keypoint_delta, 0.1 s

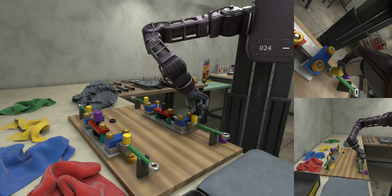R 184 227 625, 14 97 -19, 81 0 59, 0, tips 27 50 96, 19 47 105, 5 43 104, -9 36 47, -19 36 42. Base. Camera 319, 1 25 97, 100 -3 0

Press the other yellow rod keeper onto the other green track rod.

R496498498500500501500500501t487488507i500495499m500500500r500499500l501499501 B500500500
